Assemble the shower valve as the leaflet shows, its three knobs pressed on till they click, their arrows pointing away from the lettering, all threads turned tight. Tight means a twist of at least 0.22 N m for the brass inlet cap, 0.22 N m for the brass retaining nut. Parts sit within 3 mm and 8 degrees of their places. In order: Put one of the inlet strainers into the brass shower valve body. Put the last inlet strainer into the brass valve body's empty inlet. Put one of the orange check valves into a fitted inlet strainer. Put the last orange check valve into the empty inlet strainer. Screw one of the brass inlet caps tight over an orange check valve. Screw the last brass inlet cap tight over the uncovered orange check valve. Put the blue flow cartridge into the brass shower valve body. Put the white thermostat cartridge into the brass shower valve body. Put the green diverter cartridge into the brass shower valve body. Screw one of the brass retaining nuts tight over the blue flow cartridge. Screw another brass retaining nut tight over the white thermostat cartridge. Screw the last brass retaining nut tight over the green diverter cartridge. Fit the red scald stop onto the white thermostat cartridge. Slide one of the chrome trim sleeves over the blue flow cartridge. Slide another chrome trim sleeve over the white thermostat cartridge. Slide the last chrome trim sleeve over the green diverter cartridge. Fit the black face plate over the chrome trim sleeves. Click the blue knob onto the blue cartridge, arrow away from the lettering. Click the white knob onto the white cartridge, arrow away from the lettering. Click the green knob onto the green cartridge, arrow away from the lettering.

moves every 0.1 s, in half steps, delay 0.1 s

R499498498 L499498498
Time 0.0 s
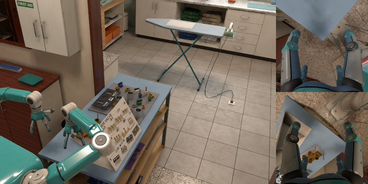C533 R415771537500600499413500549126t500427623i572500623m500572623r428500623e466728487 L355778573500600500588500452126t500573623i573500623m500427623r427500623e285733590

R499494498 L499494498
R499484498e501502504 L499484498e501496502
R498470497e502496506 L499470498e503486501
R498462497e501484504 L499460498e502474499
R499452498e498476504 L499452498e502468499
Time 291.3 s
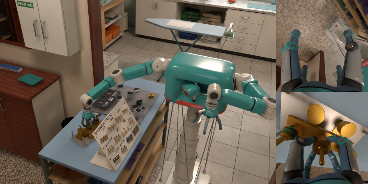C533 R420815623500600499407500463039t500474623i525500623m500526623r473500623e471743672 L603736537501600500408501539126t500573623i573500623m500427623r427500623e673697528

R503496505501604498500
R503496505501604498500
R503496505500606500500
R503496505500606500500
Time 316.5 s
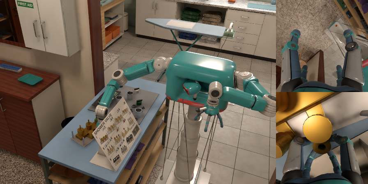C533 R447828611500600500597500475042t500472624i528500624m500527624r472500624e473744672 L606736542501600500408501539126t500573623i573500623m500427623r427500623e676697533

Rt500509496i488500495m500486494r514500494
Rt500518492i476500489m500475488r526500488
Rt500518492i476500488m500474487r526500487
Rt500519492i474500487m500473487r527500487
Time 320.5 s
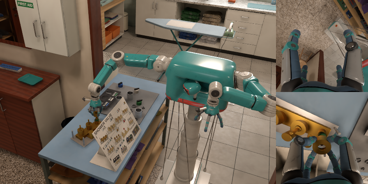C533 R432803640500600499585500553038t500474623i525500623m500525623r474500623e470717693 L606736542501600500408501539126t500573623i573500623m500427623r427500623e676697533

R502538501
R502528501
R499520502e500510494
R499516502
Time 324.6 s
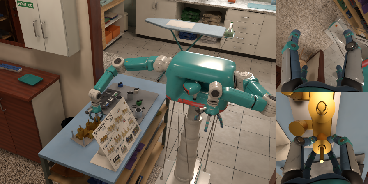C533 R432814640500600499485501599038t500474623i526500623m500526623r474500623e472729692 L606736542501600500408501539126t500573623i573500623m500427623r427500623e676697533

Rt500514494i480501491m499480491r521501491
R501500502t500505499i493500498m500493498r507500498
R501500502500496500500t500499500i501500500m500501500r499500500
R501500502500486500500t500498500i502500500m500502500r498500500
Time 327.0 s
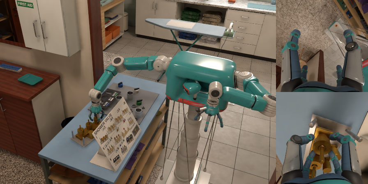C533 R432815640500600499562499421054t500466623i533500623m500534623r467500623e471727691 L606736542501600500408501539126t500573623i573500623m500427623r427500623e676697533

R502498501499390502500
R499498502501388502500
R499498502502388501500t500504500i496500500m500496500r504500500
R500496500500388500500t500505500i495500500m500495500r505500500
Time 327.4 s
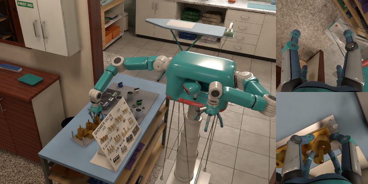C533 R432815640500600499600500492054t500466623i533500623m500533623r467500623e471727691 L606736542501600500408501539126t500573623i573500623m500427623r427500623e676697533

R502496501500396500500t500505500i495500500m500495500r505500500
R501498502499436502500t500505500i495500500m500495500r505500500
R499498502500478500500t500503500i495500500m500495500r505500500e499494498
R499498502500496500500t500500499i499500500m500495500r501500500
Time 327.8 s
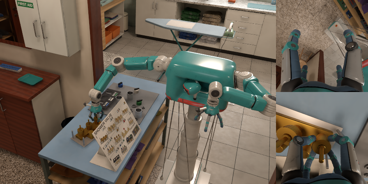C533 R432815640500600499587500549044t500471623i528500623m500528623r471500623e471727691 L606736542501600500408501539126t500573623i573500623m500427623r427500623e676697533

R500498500500502500500t500505498i494500498m500494498r507500498
R501498502500512500500t500513495i484500493m500484493r517500493
R500498500500528500500t500519492i475500488m500476488r526500487
R500498500500562500500t500520492i474500488m500475488r527500487
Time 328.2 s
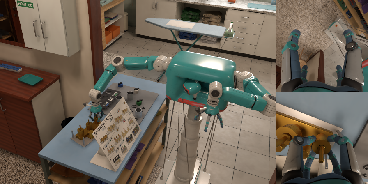C533 R432815640500600499590500545040t500472623i526500623m500526623r472500623e471726691 L606736542501600500408501539126t500573623i573500623m500427623r427500623e676697533

R500496500500594500500i476500488
R500496500498608499500
R500496500498610499500i476500489
R499496502500610500500
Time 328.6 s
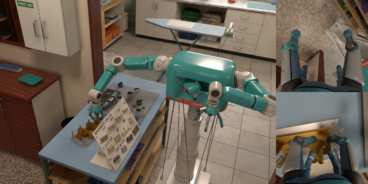C533 R433815640500600499599500488039t500473623i525500622m500525623r473500623e471727691 L606736542501600500408501539126t500573623i573500623m500427623r427500623e676697533

R499496502501612498500
R499496502499612498500
R499496504498612499500e498496499
R499496504500612500500
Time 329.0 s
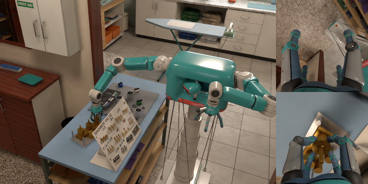C533 R433815640500600499550499413039t500473623i525500622m500526623r473500623e471727691 L606736542501600500408501539126t500573623i573500623m500427623r427500623e676697533

R499496504501612498500
R499496504499612498500
R499496504498612499500
R501496504500610500500
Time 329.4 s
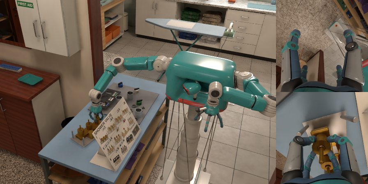C533 R433815639501600499479499402039t500473623i526500622m500526623r473500623e471727691 L606736542501600500408501539126t500573623i573500623m500427623r427500623e676697533

R501496504500612500500
R500496506501612498500
R500496506499612498500e498496499
R501496504498612499500
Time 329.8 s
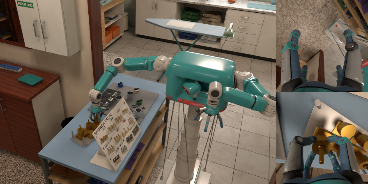C533 R432815639501600499409500458039t500473623i526500623m500526623r473500623e471728691 L606736542501600500408501539126t500573623i573500623m500427623r427500623e676697533

R503496505500612500500
R503496505500610500500
R503496505500612500500
R503494505500612500500
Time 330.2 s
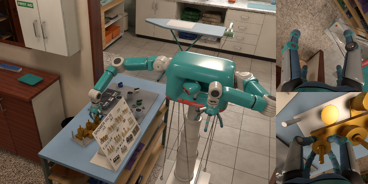C533 R432815639500600499408500539039t500473623i526500623m500526623r473500623e471728691 L606736542501600500408501539126t500573623i573500623m500427623r427500623e676697533

R503494503498612499500i475499488m499475488r527499487
R503496503498612499500
R503494503500604500500i476499488m499476488r527499487
R503494503500566500500i476499488m499476488r527499487
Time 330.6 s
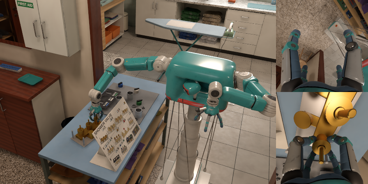C533 R432815640500600499466501594039t500473623i526500623m500525623r473500623e472729692 L606736542501600500408501539126t500573623i573500623m500427623r427500623e676697533

Rt500519492i476499488m499476488r527499487
Ri476499488m499476488r527499487
R504494501500500500500i476499488m499476488r527499487
Ri476499488m499476488r527499487
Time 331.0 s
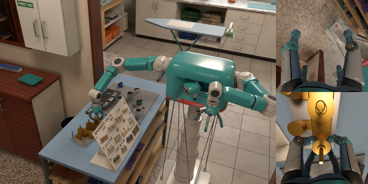C533 R432815640500600499485501599039t500473623i526500623m500525623r473500623e472729692 L606736542501600500408501539126t500573623i573500623m500427623r427500623e676697533

Rt500515495i481499492m499481492r521499492
R504496501t500505499i493500498m500493498r507500498
R504496501500496500500t500499500i501500500m500501500r499500500
R504496501500486500500t500498500i502500500m500502500r498500500
R502498501500472500500t500497500i503500500m500503500r497500500
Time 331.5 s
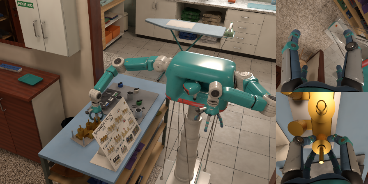C533 R432815640500600499481501598044t500470623i528500623m500528623r471500623e472729692 L606736542501600500408501539126t500573623i573500623m500427623r427500623e676697533

R502498501500438500500t500496500i503500500m500503500r496500500
R501498502502406501500i504500500m500505500r496500500
R499498502502392501500e497492495
R500498500500390500500
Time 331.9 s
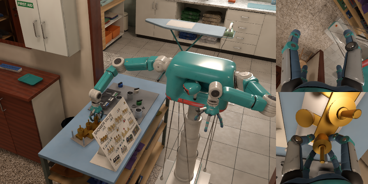C533 R432815640500600499436501577051t500467623i532500623m500531623r468500623e472729692 L606736542501600500408501539126t500573623i573500623m500427623r427500623e676697533

R500496500500388500500
R501498502500388500500i501500500m500501500
R501498502499388502500
R499498502499388502500
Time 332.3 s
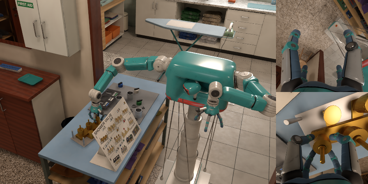C533 R432815640500600499400500494053t500467623i533500623m500533623r467500623e471728692 L606736542501600500408501539126t500573623i573500623m500427623r427500623e676697533

R499496502502390501500
R502498501502390501500
R502498501500388500500
R502498501500388500500
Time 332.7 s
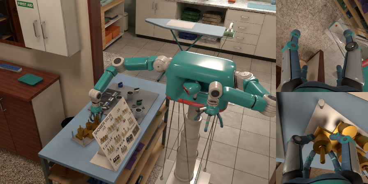C533 R432815640500600499429500429053t500467623i533500623m500533623r467500623e471728692 L606736542501600500408501539126t500573623i573500623m500427623r427500623e676697533

R499498502499390502500
R499498502499390502500
R501496502501388502500
R502496501502388501500e497492495
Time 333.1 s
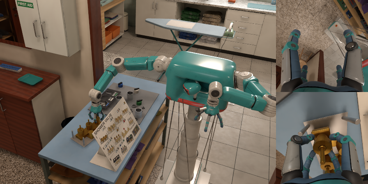C533 R432815640500600499504499400053t500467623i533500623m500533623r467500623e471728692 L606736542501600500408501539126t500573623i573500623m500427623r427500623e676697533

R500498500502388501500
R498498499499390502500
R500498500499390502500
R501496502500388500500
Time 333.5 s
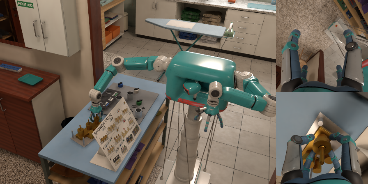C533 R432815640500600499583499444053t500467623i533500623m500533623r467500623e471727691 L606736542501600500408501539126t500573623i573500623m500427623r427500623e676697533

R501496502502388501500
R500498500501388502500t500505500i495500500m500496500r504500500
R500498500499388502500t500506500m500495500r505500500
R500498500500398500500t500506500i495500500m500495500r505500500
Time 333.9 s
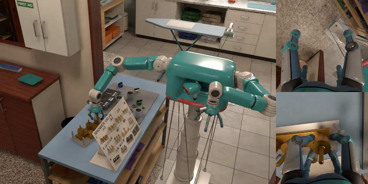C533 R432815640500600499597500524047t500470623i530500623m500531623r469500623e471727691 L606736542501600500408501539126t500573623i573500623m500427623r427500623e676697533

R499496502500436500500t500506500i495500500m500495500r505500500
R502498501500476500500t500501500i495500500m500495500r505500500
Ri494500500m500498500r501500500
R501498502500502500500t500506498i494500498m500494498r506500498
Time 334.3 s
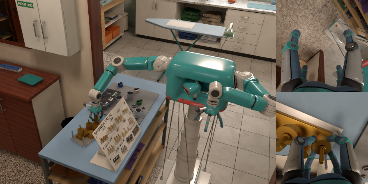C533 R432815640500600499586500551042t500472624i527500624m500528624r472500624e471727691 L606736542501600500408501539126t500573623i573500623m500427623r427500623e676697533

R501498502500512500500t500514495i485500494m500485494r516500494
R502498501500528500500t500517493i481500491m500481492r521500491
R502496501500562500500
R501496502498594499500t500515494r519500492
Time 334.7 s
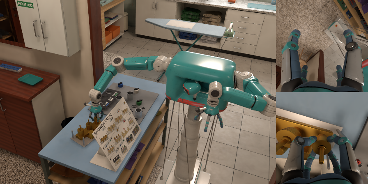C533 R432815640500600499596500528039t500474623i525500623m500526623r473500623e471727691 L606736542501600500408501539126t500573623i573500623m500427623r427500623e676697533

R501496502498608499500t500516494i481500492m500481492r520500492e498496499
R502496501500610500500
R502496501501612498500r521500491
R499496502499612498500
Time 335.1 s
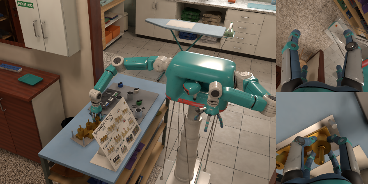C533 R432815640500600499586500450039t500474623i525500623m500526623r473500623e471727691 L606736542501600500408501539126t500573623i573500623m500427623r427500623e676697533

R499496502498612499500
R499496502500610500500
R499496502500610500500t500516493i480500491m500479491r522500491
R499496502498612499500t500518492i477500489m500477489r524500489
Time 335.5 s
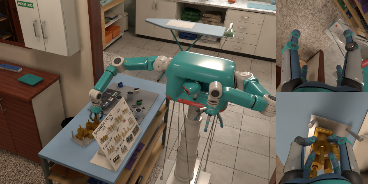C533 R432815640500600499521499402039t500474623i525500623m500526623r473500623e471728691 L606736542501600500408501539126t500573623i573500623m500427623r427500623e676697533

R499496502498612499500t500520491i475500487m500474488r526500487
R499496502498612499500e500496500
R499496502498612499500
R499496504501612498500
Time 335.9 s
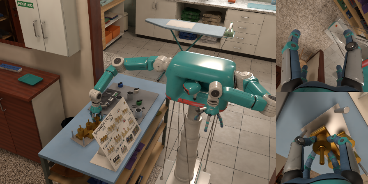C533 R432815640500600499442499419038t500474623i525500623m500526623r474500623e471727691 L606736542501600500408501539126t500573623i573500623m500427623r427500623e676697533

R501496504499612498500
R501496504498612499500
R501494504500610500500
R501494504500610500500
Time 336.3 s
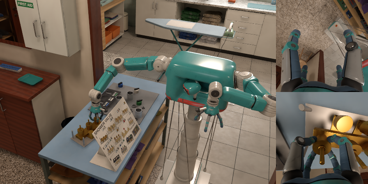C533 R432815639500600499401500488038t500475623i525500623m500526623r474500623e471728691 L606736542501600500408501539126t500573623i573500623m500427623r427500623e676697533

R501496504500612500500e498496499
R501494504500612500500
R501494504498612499500
R501494504498612499500
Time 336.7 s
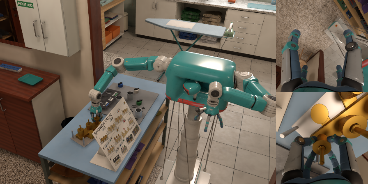C533 R432815639500600499424501565038t500474623i525500623m500526623r474500623e471728692 L606736542501600500408501539126t500573623i573500623m500427623r427500623e676697533

R503494505500612500500
R503494505500604500500
R503494503500564500500
R503494503500524500500
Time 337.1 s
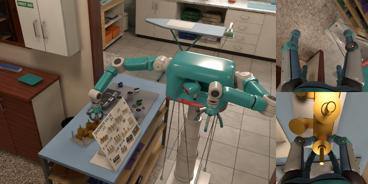C533 R432815640500600499483501598038t500474623i525500623m500526623r474500623e472729692 L606736542501600500408501539126t500573623i573500623m500427623r427500623e676697533

hold
hold
R503496503500498500500t500515494i480499491m500481492r520499492
R503496503500496500500t500505498i493500498m500493498r507500498
R503496503500486500500t500499500i501500500m500501500r499500500
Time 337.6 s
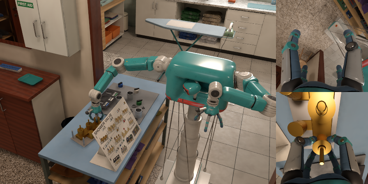C533 R432815640500600499485501599038t500474623i525500623m500526623r474500623e472729692 L606736542501600500408501539126t500573623i573500623m500427623r427500623e676697533

R501496502500470500500t500498500i502500500m500502500r498500500
R501496502500436500500t500497500i503500500m500503500r497500500
R501498502500406500500t500497500i503500500m500504500r496500500
R501498502500392500500t500495500i506500500m500505500r494500500
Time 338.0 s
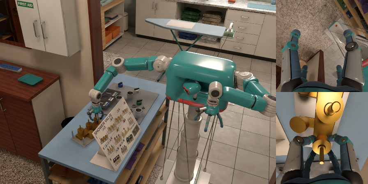C533 R432815640500600499452501588045t500470624i529500624m500529623r470500623e472729692 L606736542501600500408501539126t500573623i573500623m500427623r427500623e676697533

R502498501499390502500i504500500r497500500
R500496500501388502500t500498500
R500498500502388501500e496492493
R500498500500390500500
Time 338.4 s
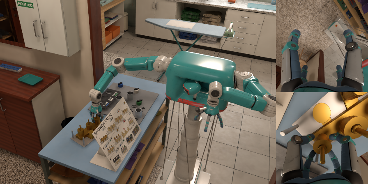C533 R432815640500600499403500524054t500466624i533500624m500533623r467500623e471728691 L606736542501600500408501539126t500573623i573500623m500427623r427500623e676697533

R499496502500390500500
R501498502500388500500
R502498501499388502500
R502498501499390502500
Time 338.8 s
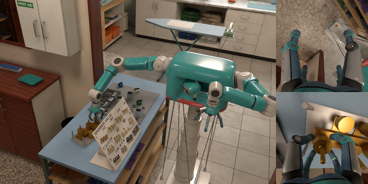C533 R432815640501600499417500445054t500466624i533500624m500533623r467500623e471728691 L606736542501600500408501539126t500573623i573500623m500427623r427500623e676697533

R500496500502390501500
R500498500502388501500
R502498501499388502500
R501498502499388502500
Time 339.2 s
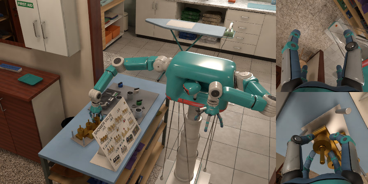C533 R432815640500600499484499401054t500466624i533500624m500533623r467500623e471727691 L606736542501600500408501539126t500573623i573500623m500427623r427500623e676697533

R499496502502388501500
R500498500502388501500
R500498500500390500500
R501498502499390502500
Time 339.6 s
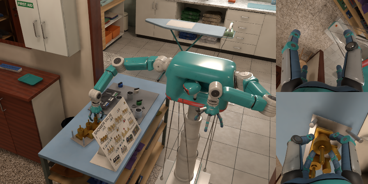C533 R432815640500600499563499422054t500466624i533500624m500533623r467500623e471728691 L606736542501600500408501539126t500573623i573500623m500427623r427500623e676697533

R501496502499390502500
R500496500502390501500
R500498500502388501500t500506500i495500500m500496500r504500500e499494496
R502498501499388502500i494500500m500495500r505500500
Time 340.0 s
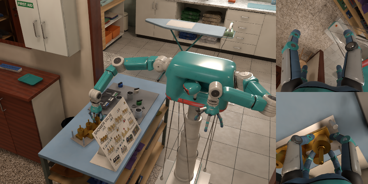C533 R432815640500600499598500483054t500466624i533500624m500533623r467500623e471727691 L606736542501600500408501539126t500573623i573500623m500427623r427500623e676697533

R499496502499396502500t500507499i494500499m500495500r505500500
R501498502500434500500t500507499i494500499m500495500r505500500
Rt500502499i494500500m500495500r501500500
Ri499500500m500495500
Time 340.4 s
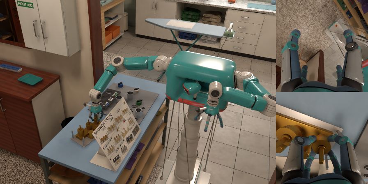C533 R432815640500600499586500551042t500472624i527500623m500528623r471500624e471726691 L606736542501600500408501539126t500573623i573500623m500427623r427500623e676697533

R501498502500502500500t500506498i494500498m500494498r507500498
R502498501500512500500t500514496i484500494m500485494r517500494
R500498500500528500500t500520491i476500488m500477488r526500488
R502498501500558500500t500521491i474500487m500475487r527500487
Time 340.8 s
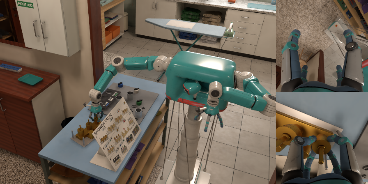C533 R432815640500600499589500545039t500473623i526500623m500526623r473500623e471727691 L606736542501600500408501539126t500573623i573500623m500427623r427500623e676697533

R501496502500588500500
R501496502498602499500m500476488r526500488
R499496502498604499500
R499496502501604498500
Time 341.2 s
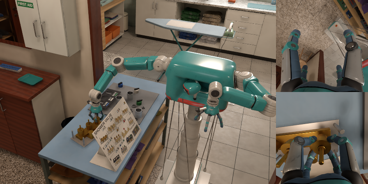C533 R432815640500600499598500483038t500474623i525500623m500525623r473500623e471727691 L606736542501600500408501539126t500573623i573500623m500427623r427500623e676697533

R499496502501604498500e499498498
R499496502500606500500
R499496502500606500500
R499496502498604499500
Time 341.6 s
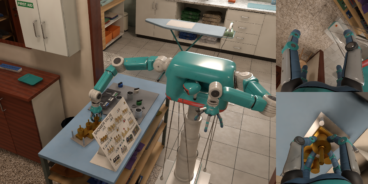C533 R432815640500600499566499425038t500474623i525500623m500526623r473500623e471727691 L606736542501600500408501539126t500573623i573500623m500427623r427500623e676697533

R499496502498604499500
R499496502498604499500
R499496504498604499500
R501496504498606499500
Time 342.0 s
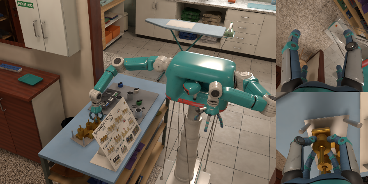C533 R432815640500600499484499401038t500474623i525500623m500526623r474500623e471728691 L606736542501600500408501539126t500573623i573500623m500427623r427500623e676697533

R501496504501606498500e499496498
R501496504501604498500
R501496504498604499500
R501496504498606499500
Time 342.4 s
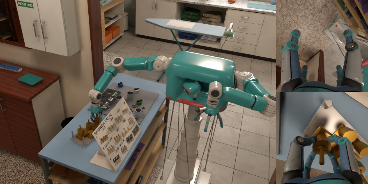C533 R432815639500600500419500441038t500474623i525500623m500526623r474500623e471728691 L606736542501600500408501539126t500573623i573500623m500427623r427500623e676697533

R501496504498604499500
R501496504500604500500
R501496504500604500500
R501496504500604500500t500519491i475499487m500475488r525499488
